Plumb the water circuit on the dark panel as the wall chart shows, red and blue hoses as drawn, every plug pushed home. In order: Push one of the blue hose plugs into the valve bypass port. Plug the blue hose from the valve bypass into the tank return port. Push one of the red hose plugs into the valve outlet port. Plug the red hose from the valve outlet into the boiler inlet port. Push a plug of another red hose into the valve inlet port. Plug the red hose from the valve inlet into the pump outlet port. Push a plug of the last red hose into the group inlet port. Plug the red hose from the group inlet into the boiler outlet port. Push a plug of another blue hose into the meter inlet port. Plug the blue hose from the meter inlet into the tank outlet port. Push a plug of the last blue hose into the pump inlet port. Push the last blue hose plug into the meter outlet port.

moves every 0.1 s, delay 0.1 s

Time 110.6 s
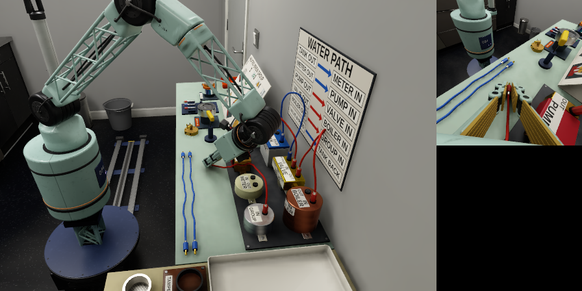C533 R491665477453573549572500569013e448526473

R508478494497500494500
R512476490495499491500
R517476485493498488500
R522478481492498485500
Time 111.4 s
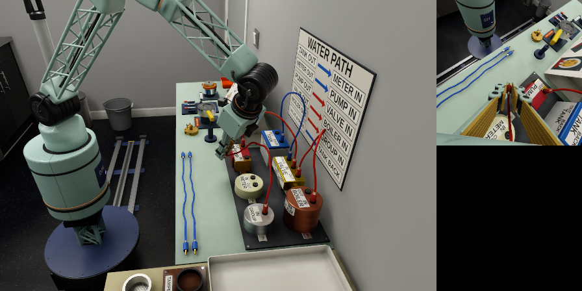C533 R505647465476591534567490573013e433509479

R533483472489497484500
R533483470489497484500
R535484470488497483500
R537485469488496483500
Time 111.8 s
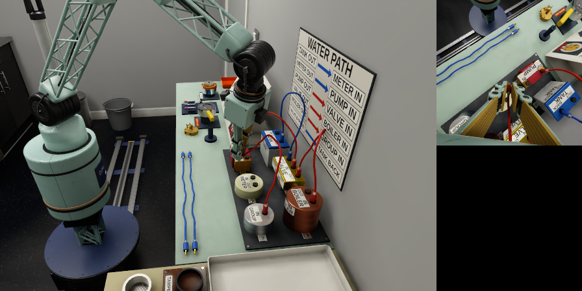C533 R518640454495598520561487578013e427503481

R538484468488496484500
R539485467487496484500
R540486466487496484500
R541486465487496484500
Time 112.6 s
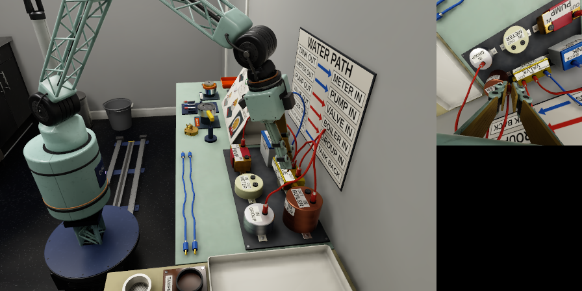C533 R551628425534593490546492589013e424502481

R522507483491497492500
R513511489493497494500
R506511495
R501509499498499498500
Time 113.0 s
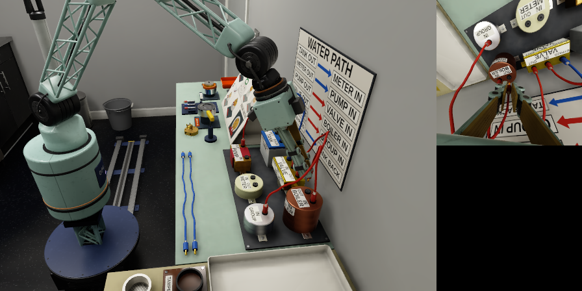C533 R561629417545587481540499592013e427504479

R500506501
hold
R500500500500500501500
hold
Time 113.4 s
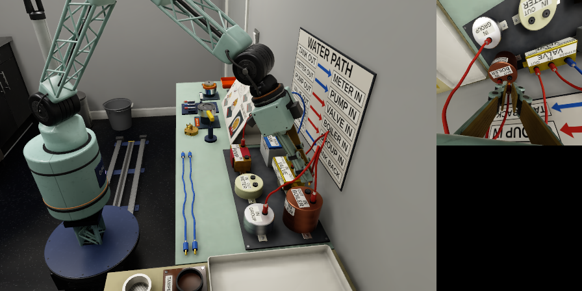C533 R561632417547586480539500592013e427504479

hold
hold
R500501500
R500503500
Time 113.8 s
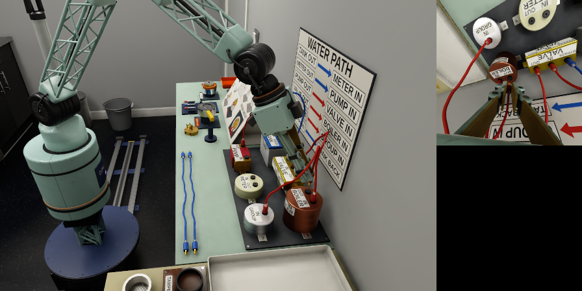C533 R561631417546586480539500592013e427504479

R500505500
R500506500500501499500
R500505500
R500505500
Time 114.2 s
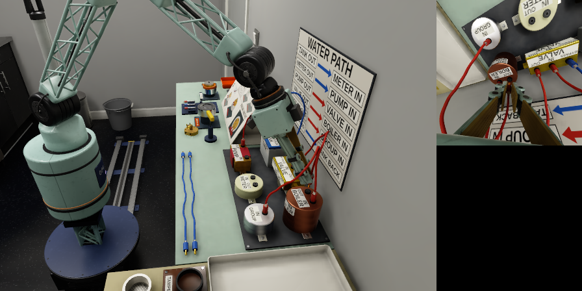C533 R561634417547586480540500592013e428505479

R500505500
R500506500
R500506500501501500500
R500506500
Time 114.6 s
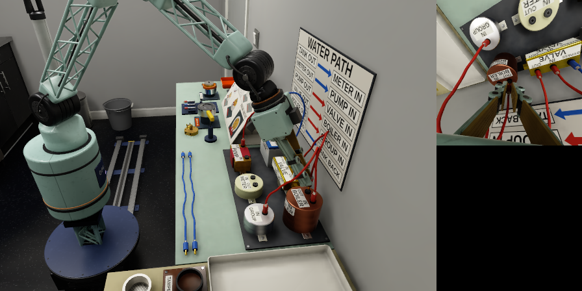C533 R561636417547586480540500592013e429506479

R500506499
R500506500
R500506500
R500507500
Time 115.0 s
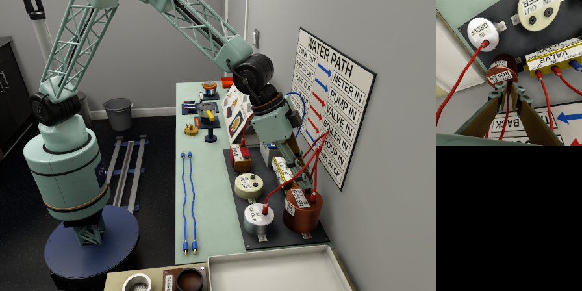C533 R561638417547586480541499591013e429506478

R500508500
R500508500
R500508500
R500510500
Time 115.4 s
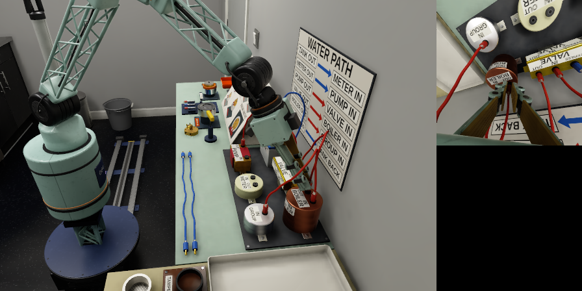C533 R561639417548585480541499591013e430507478

R500512500
R500513500
R500512500
R500515500
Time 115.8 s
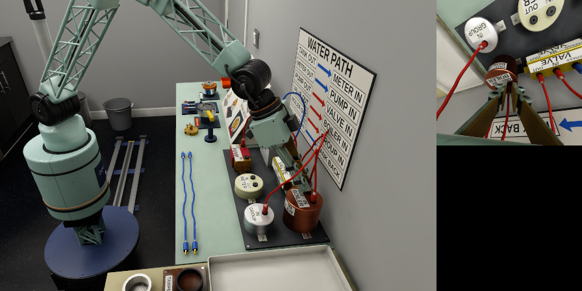C533 R561641417548585479541499591013e430507478

R500517500
R501501499500500500500
R501500499501500502500
hold
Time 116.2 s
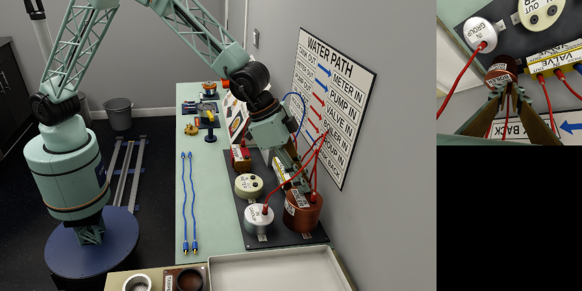C533 R561642417549585479541499591013e430507478

hold
R500499500
hold
R500500500500500500500
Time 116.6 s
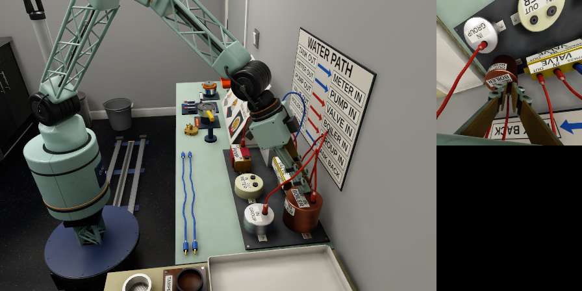C533 R561642417548585480541499591013e430507478

hold
hold
hold
hold
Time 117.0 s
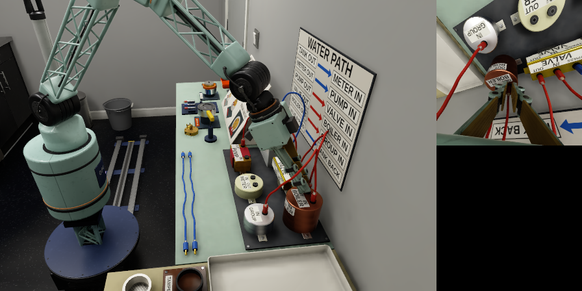C533 R561642417548585480541498591013e430507477

R500500500500500499510
R500499500501499500507
hold
hold
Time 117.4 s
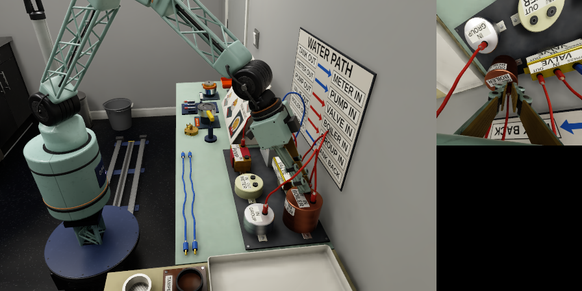C533 R561641417547586480541499591017e430507478

hold
hold
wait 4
R499498500
R498495501
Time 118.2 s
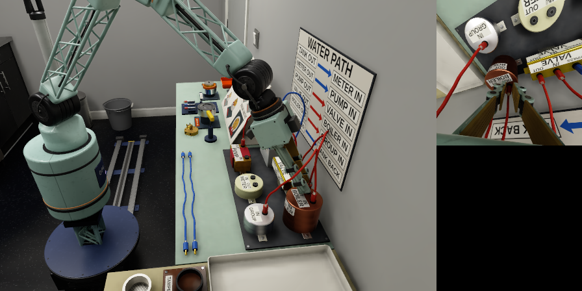C533 R561641417547586480541499591020e430507477

R495491502
R492486503
R488483504499499501500
R483483504497497502500
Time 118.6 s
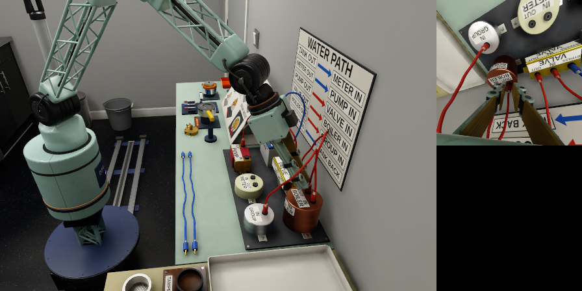C533 R559637417547586480541499591020e428505479

R479488503494494503500
R477493502491492504500
R475497501489490506500
R473500500488488507500
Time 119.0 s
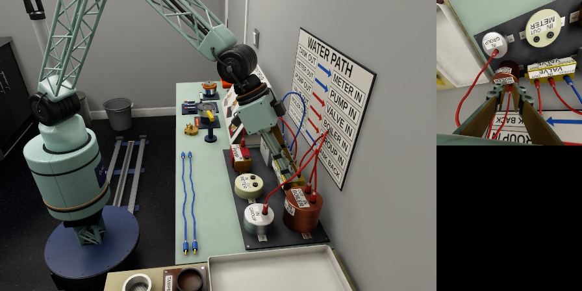C533 R550632419546585475531510594020e421499482

R472501499488487508500
R472501499488487508500
R472501499488488508500
R472502498489488509500
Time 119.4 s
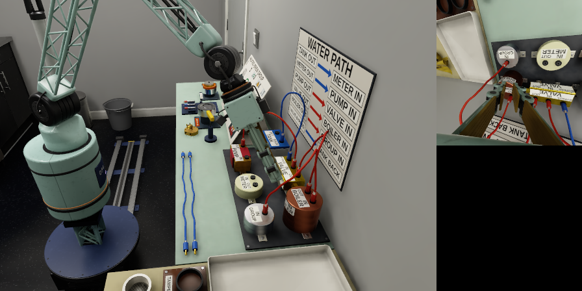C533 R538632418543585469510530595020e414494486

R473503497489487510500
R472503495489487510500
R472502495489488511500
R473502494490489511500
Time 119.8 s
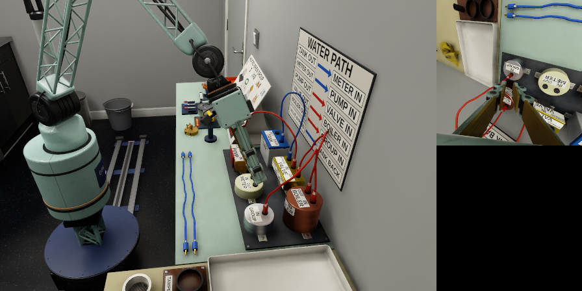C533 R526633417540584463487545588020e409490488

R474503493490489511500
R474505491490489512500
R475505490489489512500
R476505488489489512500
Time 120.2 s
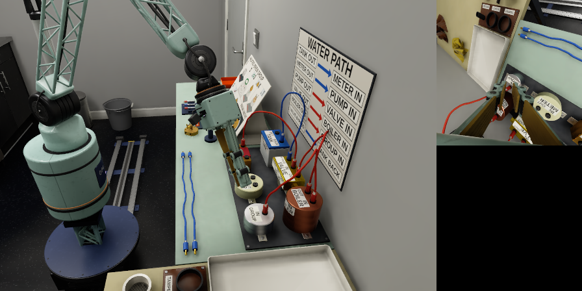C533 R514635414534584457465554576020e405488490

R477504486490490513500
R479506485490491513500
R481507483489491513500
R483507482489491513500
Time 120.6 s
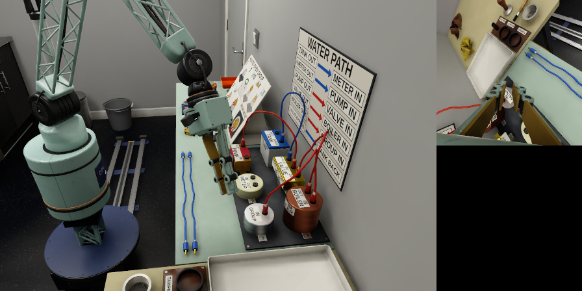C533 R505637408527582449444556561020e405487489

R485508480489491514500
R487509480489492514500
R488510480488492514500
R489510480488492513500
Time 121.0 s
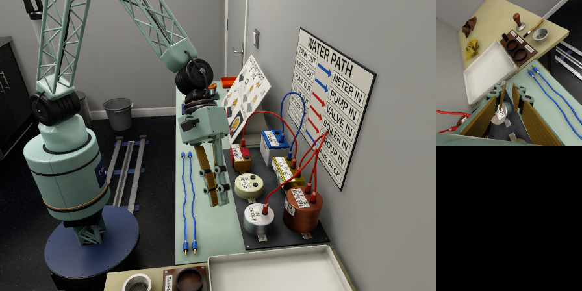C533 R498641399519578440426551543020e408490487

R489510481489492513500
R488512483489492514500
R487512486489493514500
R485511490489493514500
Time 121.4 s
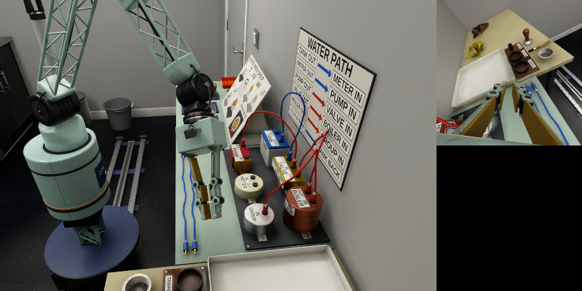C533 R493645392513571430412540525020e414494484

R484511493489492514500
R483510496489491514500
R484511498490492515500
R486512499490492515500
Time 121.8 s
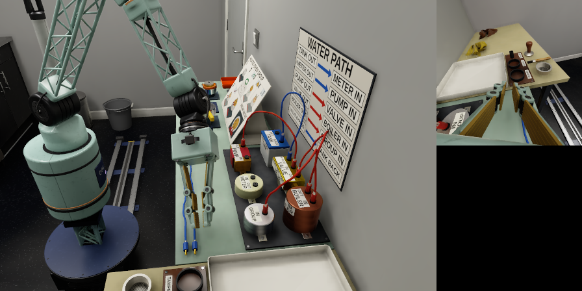C533 R486650389509562422403524507020e420498483

R491513500490492513500
R495514500491492511500
R499512500493494509500
R500509500495496507500
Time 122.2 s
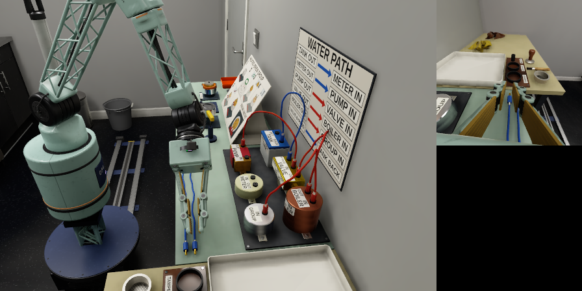C533 R483655389509552415400506493020e427504482

R500505500497498504500
R499502500
hold
hold
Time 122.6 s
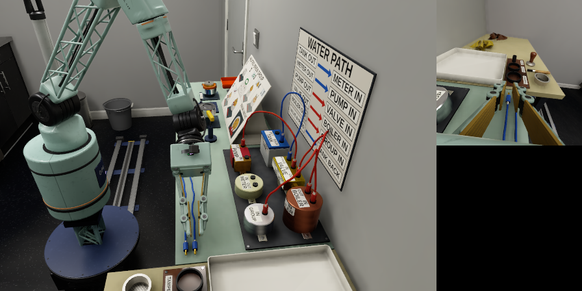C533 R483657389509550414401501490020e432507481

R500506501
R500512501501500501500
R500517501
R500517501
R500517501
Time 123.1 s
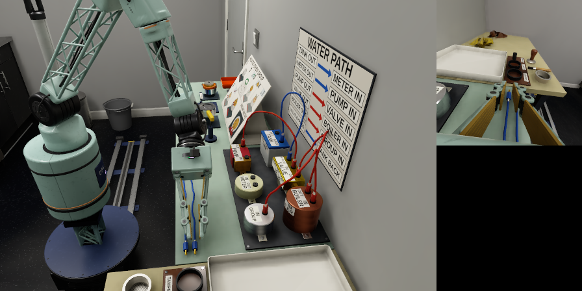C533 R483661389508550414400500490020e434510480

R500513500
R500509500
R500506500
R500504500
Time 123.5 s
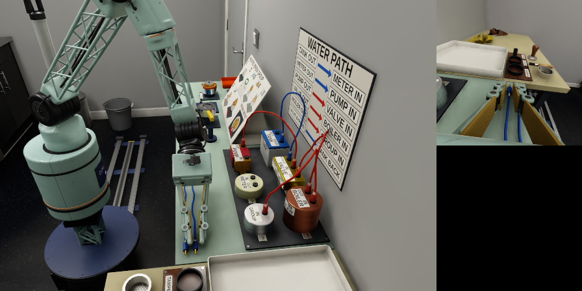C533 R483667389509550414400500490020e438514478

hold
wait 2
R500500500500500500480
hold
hold
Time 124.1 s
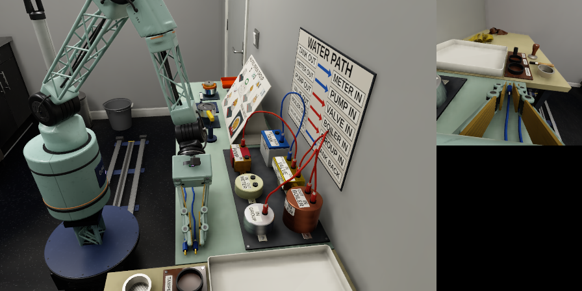C533 R483668389509550414400500490020e439514478

hold
hold
hold
R500498500
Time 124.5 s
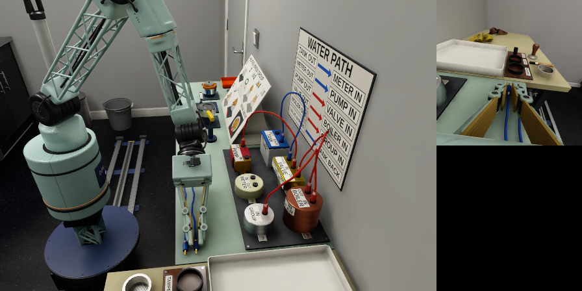C533 R483668389509550414400500490013e439514478

R500494500
R500490500
R500486501501501501500
R501484501502504503500
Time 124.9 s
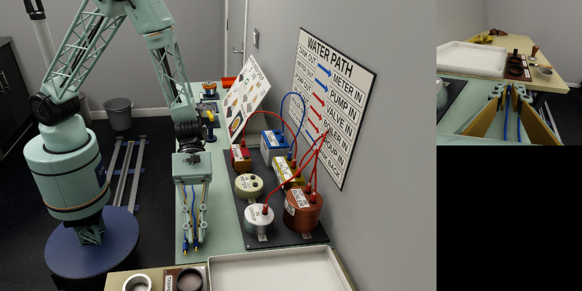C533 R483665389508550414400500490013e437513479

R502483503503506505500
R504486505505508506500
R505489508508509506500
R506493510511509505500
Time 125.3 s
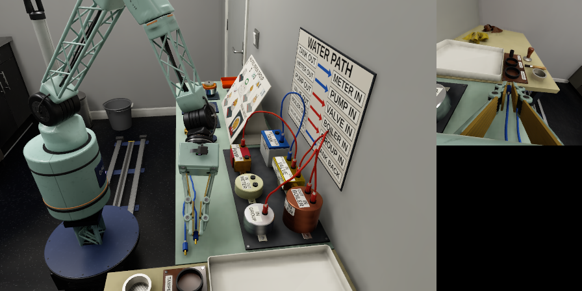C533 R484658391497556417400493499013e434508483

R506494512514509504500
R507494513516508502500
R507494513518507499500
R507495513518506497500
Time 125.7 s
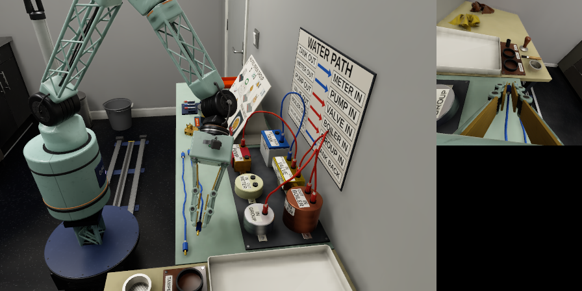C533 R487656396484571431401487510013e431506484

R507495513519505495500
R508494513519505494500
R508494513519504493500
R508495513518503491500
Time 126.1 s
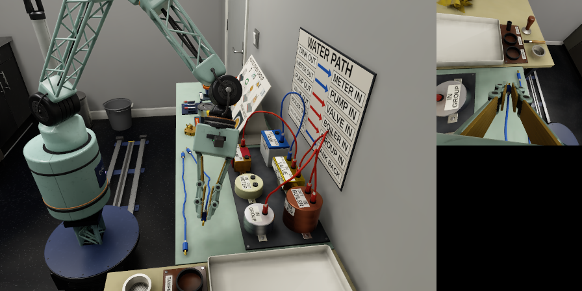C533 R490653402484587453402490514013e425502481

R508494513518503490500
R508494514518503489500
R508494514517503489500
R508494515516504488500
